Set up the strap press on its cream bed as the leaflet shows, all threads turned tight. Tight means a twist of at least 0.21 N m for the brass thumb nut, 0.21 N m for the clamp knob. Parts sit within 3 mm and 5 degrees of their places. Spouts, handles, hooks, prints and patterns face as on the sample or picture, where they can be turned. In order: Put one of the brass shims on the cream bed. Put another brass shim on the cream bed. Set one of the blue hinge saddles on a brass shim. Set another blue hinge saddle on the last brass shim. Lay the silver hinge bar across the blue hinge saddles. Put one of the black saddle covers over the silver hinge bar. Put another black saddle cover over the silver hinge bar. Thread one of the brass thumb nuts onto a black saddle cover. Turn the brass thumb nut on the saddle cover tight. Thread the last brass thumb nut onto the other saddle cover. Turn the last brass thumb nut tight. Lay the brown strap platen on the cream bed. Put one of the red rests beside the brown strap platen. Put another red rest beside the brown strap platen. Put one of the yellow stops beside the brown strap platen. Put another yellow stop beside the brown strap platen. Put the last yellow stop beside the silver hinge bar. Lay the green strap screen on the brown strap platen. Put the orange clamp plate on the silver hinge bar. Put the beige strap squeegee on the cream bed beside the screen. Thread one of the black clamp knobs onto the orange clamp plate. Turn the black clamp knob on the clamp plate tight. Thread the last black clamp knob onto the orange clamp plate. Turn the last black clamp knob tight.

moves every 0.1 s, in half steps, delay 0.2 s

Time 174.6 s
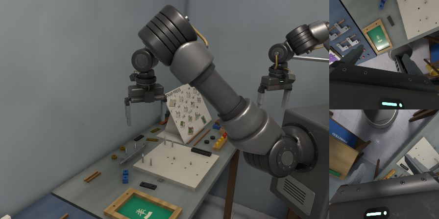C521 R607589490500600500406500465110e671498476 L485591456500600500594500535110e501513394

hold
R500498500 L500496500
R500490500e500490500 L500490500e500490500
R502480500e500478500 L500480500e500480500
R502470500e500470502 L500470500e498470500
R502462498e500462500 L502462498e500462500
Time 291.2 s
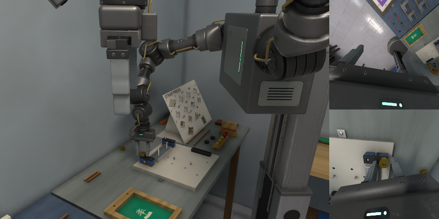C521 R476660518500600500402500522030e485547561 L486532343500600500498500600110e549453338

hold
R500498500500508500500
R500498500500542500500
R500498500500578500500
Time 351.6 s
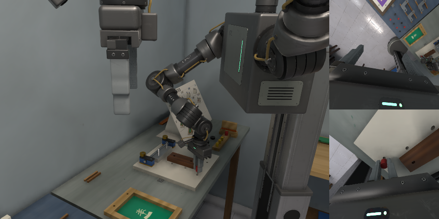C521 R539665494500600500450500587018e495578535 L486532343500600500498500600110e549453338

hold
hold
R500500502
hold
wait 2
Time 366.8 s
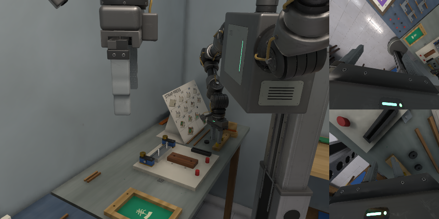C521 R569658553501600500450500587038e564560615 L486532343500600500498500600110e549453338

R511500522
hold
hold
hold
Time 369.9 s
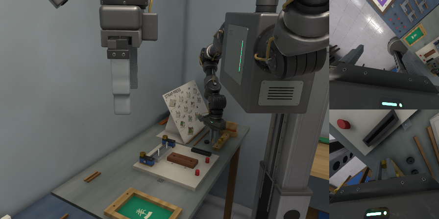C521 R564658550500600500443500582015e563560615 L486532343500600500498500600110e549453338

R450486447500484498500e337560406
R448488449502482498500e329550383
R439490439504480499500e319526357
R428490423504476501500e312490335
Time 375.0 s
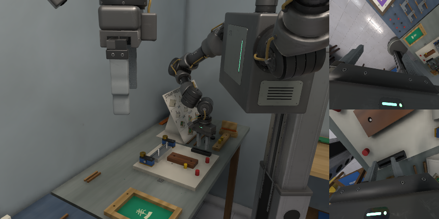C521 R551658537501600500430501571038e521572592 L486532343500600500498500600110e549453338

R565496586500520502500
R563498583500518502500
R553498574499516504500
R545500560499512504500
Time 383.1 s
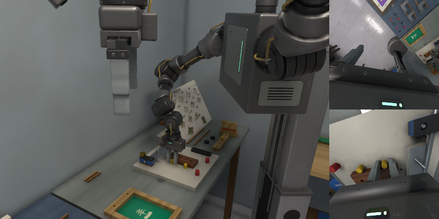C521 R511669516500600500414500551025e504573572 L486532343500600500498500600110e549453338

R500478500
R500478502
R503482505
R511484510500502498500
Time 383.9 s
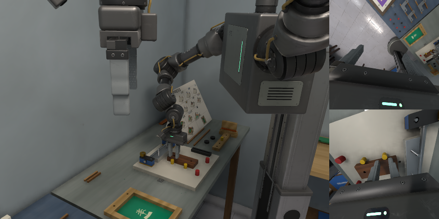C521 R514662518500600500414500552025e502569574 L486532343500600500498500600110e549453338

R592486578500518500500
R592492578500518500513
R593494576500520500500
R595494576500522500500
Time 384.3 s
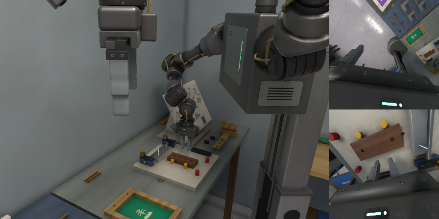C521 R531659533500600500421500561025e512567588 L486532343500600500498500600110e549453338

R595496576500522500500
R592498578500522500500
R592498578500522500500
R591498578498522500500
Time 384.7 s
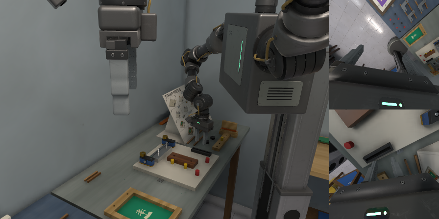C521 R551658550501600500432500573038e538562608 L486532343500600500498500600110e549453338

R587498577498518502500
R583500575500516502500
R571500562500514502500
R557500550500510502500
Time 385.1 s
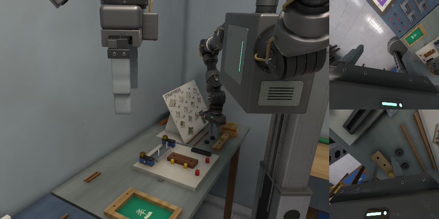C521 R571658567501600500444501583038e562548620 L486532343500600500498500600110e549453338

R540502537500506502500
R527502523500504500500
R514500511
hold
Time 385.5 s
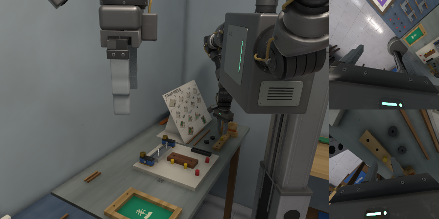C521 R582658577500600500450500586038e569542622 L486532343500600500498500600110e549453338

hold
hold
R498508500
R498518498
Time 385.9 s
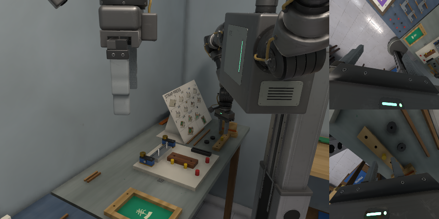C521 R583658578500600500450500587038e569541622 L486532343500600500498500600110e549453338

R498528498
R500536500e487532492
R500540500
R498534500
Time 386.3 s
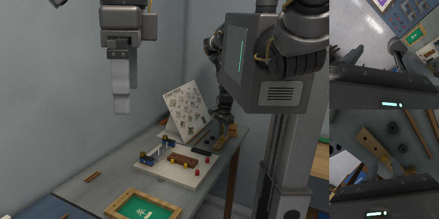C521 R583663578500600500450500587038e569544621 L486532343500600500498500600110e549453338

R500524500
R500514500
R502506500
hold
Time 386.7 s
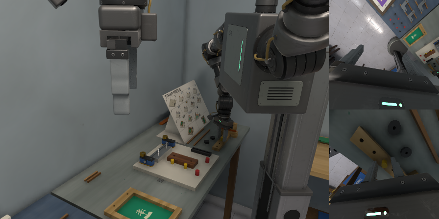C521 R583669578500600500450500587038e567551619 L486532343500600500498500600110e549453338

hold
R500500500500500500462
hold
hold
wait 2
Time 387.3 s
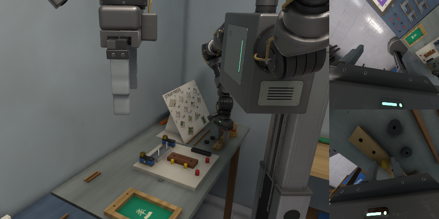C521 R583670578500600500450500587037e567552619 L486532343500600500498500600110e549453338

hold
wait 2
R500484500
R494468497500502500500
R468462483500510500500
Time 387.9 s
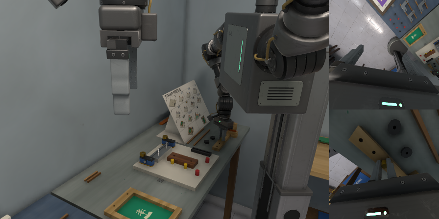C521 R583670578500600500450500587015e567552619 L486532343500600500498500600110e549453338

R439462462500518502500
R419470450500528500500
R404478442500534500500
R399484439498538498500
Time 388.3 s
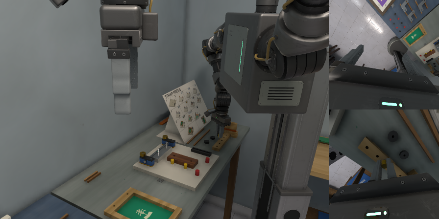C521 R576662574500600500456500590015e566546620 L486532343500600500498500600110e549453338

R400488441500542498500e422538479
R398490441500546500500e401546463
R396492440502546500500e388546455
R400494441502544498500e386542445
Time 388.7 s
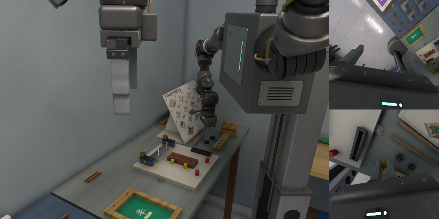C521 R555658560500600499483501599015e554551617 L486532343500600500498500600110e549453338

R399496439502546498500e385536436
R399500439502544498500e392528431
R400504441500542498500e404518429
R408508444500536500500
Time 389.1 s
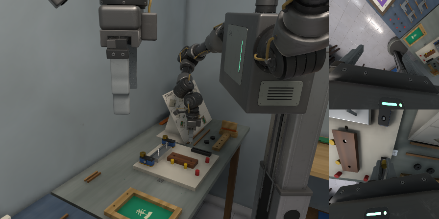C521 R533657547499600499517501599015e531560606 L486532343500600500498500600110e549453338

R419510450500530500500
R437514461500522500500
R458518475500514500500
R476522486500508500500
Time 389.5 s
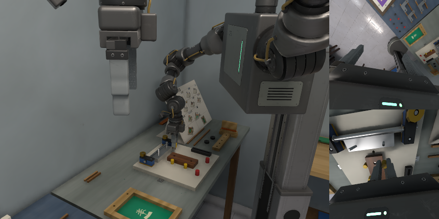C521 R512658535500600500543500590015e513564592 L486532343500600500498500600110e549453338

R489524494500504502500
R496522497500502502500
R500516500
hold
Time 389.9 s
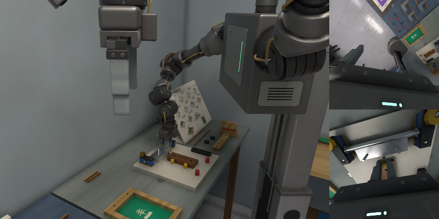C521 R506663531500600500550500587015e510567587 L486532343500600500498500600110e549453338

R502500500
hold
hold
R500500500
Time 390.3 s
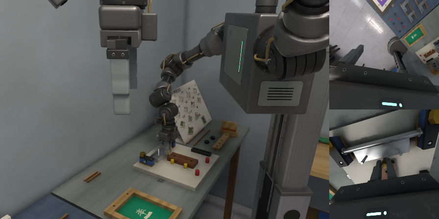C521 R506665531500600500550500587015e511568586 L486532343500600500498500600110e549453338

R500504500
R498508500
R498508500
R500506500
R502504500
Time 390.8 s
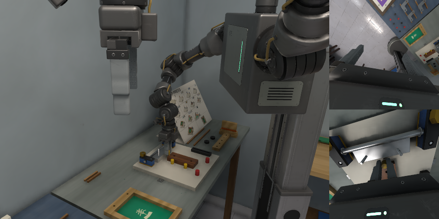C521 R506666531500600500550500587015e511568586 L486532343500600500498500600110e549453338

R502504500
R500506500
R500508500
hold
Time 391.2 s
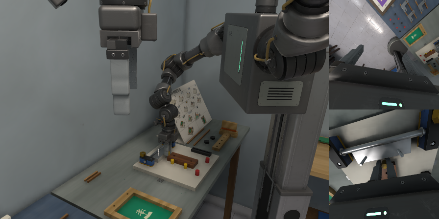C521 R506667531500600500550500586015e511569586 L486532343500600500498500600110e549453338

R500502500
hold
hold
R500504500
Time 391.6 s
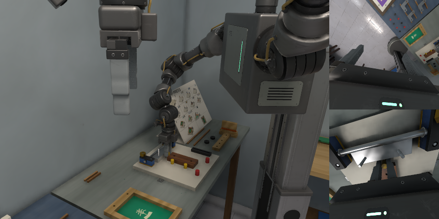C521 R506668531500600500550500587015e512569586 L486532343500600500498500600110e549453338

R500508500
R500510500
R500508500500500500510
hold
hold
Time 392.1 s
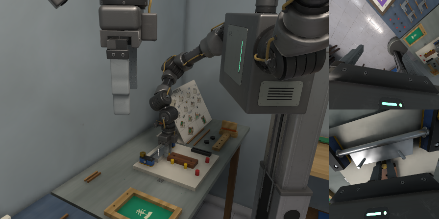C521 R506669531500600500550500586015e512570585 L486532343500600500498500600110e549453338

hold
R500498500
R500482500
R497466495
R487456467
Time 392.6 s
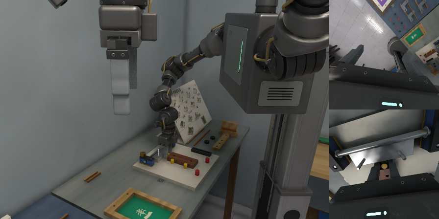C521 R506670531500600500550500586025e512570585 L486532343500600500498500600110e549453338

R479456434
R467466403e431498412
R462478386500500498517e425496388
R459486380e422482374
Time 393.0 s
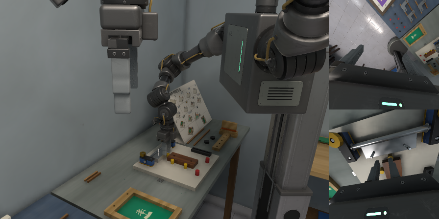C521 R503661524499600499550501586025e506568580 L486531343500600500498500600110e549453338

R461492382e436480372
R460494384
R460494384
R464496387e474484378
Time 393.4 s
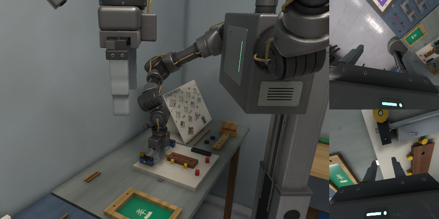C521 R495658498500600500550500586042e491565554 L486532342500600500498500600110e549453338

R463498391e479476381
R465498403
R475498421
R483498446
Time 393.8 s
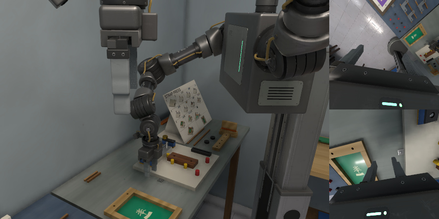C521 R487657473501600500550500586042e485563528 L486532343500600500498500600110e549453338

R489500470
R494500487
hold
R500500500
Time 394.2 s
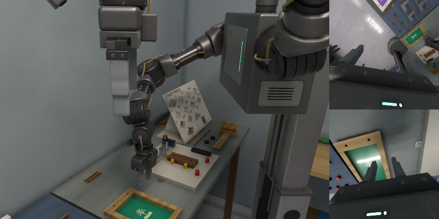C521 R483657460501600500550500586042e486562515 L486532342500600500498500600110e549453338

hold
hold
R500506500
R500514502
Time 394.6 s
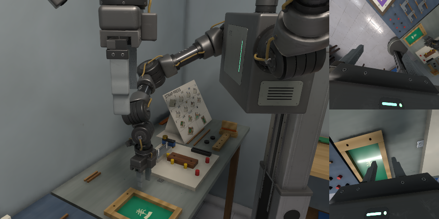C521 R482657459500600500550500586042e486562514 L486532343500600500498500600110e549453338

R498528502
R498540500
R500546500
R500548500
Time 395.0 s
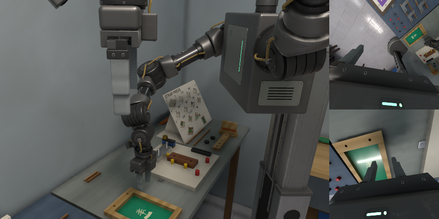C521 R482660459500600500550500586042e487564513 L486532343500600500498500600110e549453338

R500542500
R500534500
R500524500
R500514500
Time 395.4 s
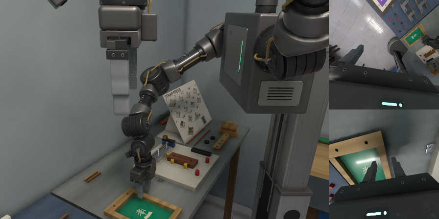C521 R482670459500600500550500586042e491569511 L486532343500600500498500600110e549453338

R500506500
hold
hold
R502500500500500500460
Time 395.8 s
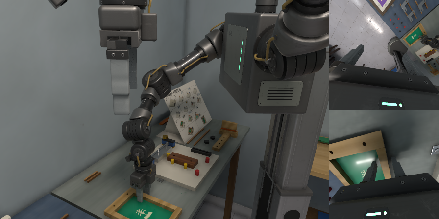C521 R482674459500600500550500586042e493571510 L486532343500600500498500600110e549453338

R500500500500500500460
R500500500500500500460
hold
R500500500500500500474
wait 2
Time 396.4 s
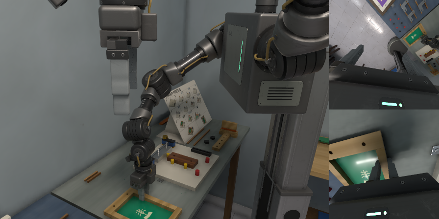C521 R482674459500600500550500586020e493571509 L486532343500600500498500600110e549453338

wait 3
R500484502
R503466507
R512450524
R526440551
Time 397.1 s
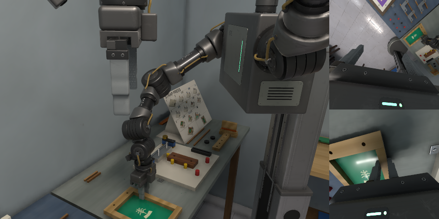C521 R482672460500600500550500586020e492571510 L486532343500600500498500600110e549453338

R538444577500500500500e475472591
R545454593e484476599
R550464600e495482603
R550470602e503486604
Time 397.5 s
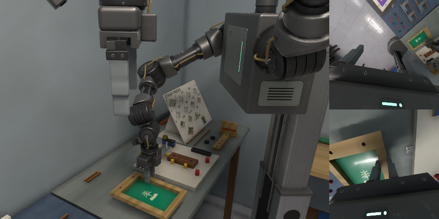C521 R488660472499600500550500586020e487565524 L486532343500600500498500600110e549453338

R551474606e509486605
R552476604
R552478604
R551482606
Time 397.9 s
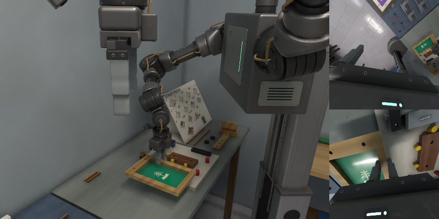C521 R499654495499600500550500586020e487562547 L486532343500600500498500600110e549453338

R553486606
R552488604
R552492602500498500500
R549496593e569482601
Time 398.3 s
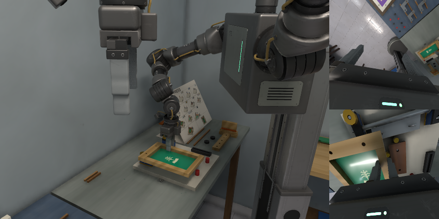C521 R510650518500600500550500587020e494559570 L486532343500600500498500600110e549453338

R543502582e569482586
R532506566e564486569
R521510542
R513512522
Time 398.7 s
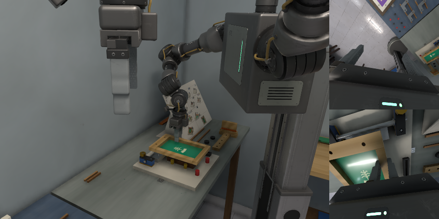C521 R519650537500600500549500587020e508556591 L486532343500600500498500600110e549453338

R505508509
hold
R498500500
R500500500498500500500
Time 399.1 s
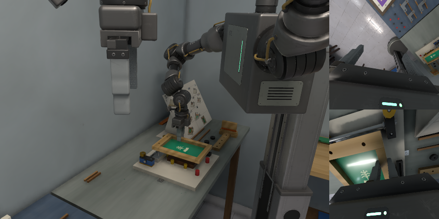C521 R522652542500600501549500587020e515555598 L486532343500600500498500600110e549453338

hold
hold
hold
R498502498
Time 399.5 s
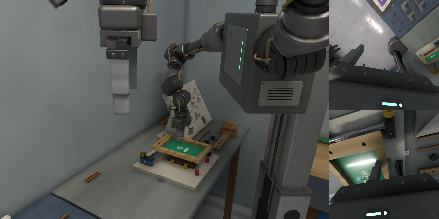C521 R522652542500600500549500587020e516555598 L486532343500600500498500600110e549453338

R498506500
R500508500
R502508500
R500508500
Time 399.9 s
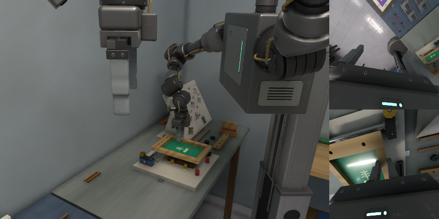C521 R521653542500600500549500587020e516556598 L486532343500600500498500600110e549453338

R500506498
R500504498
R500504500
R500506500
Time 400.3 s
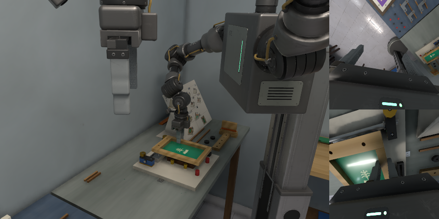C521 R521655542500600500549500587020e516557598 L486532343500600500498500600110e549453338

hold
R500502500
hold
hold
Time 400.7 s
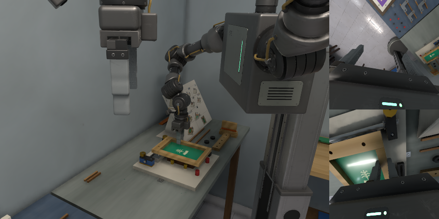C521 R521656542500600500549500587020e517558598 L486532343500600500498500600110e549453338

R500498498
hold
R500502500
R500508500
R502518500
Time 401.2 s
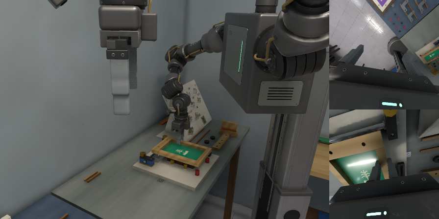C521 R521657542500600500549500587020e517558598 L486532343500600500498500600110e549453338

R502524498
R500524500
R500520500
R500514500
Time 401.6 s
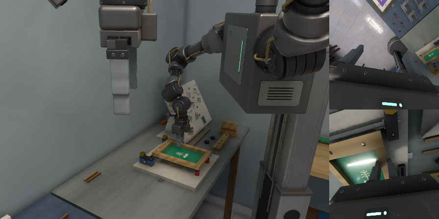C521 R521661542500600500550500587020e518560597 L486532343500600500498500600110e549453338

R500510500500502500510
R500504498500502500509
hold
R500500500
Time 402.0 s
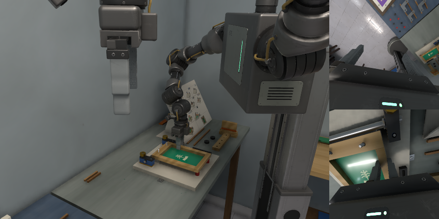C521 R521664542500600500550500587020e518562597 L486532343500600500498500600110e549453338

R500498502
R500484500
R496468501500502500500
R475454514500518500500
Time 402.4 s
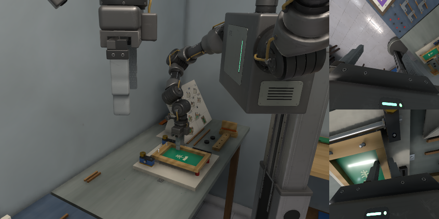C521 R521664542500600500550500586029e518562597 L486532343500600500498500600110e549453338

R449448528500538500500e491448519
R422456542500558500500
R404472551500574500500
R398488554500582500500
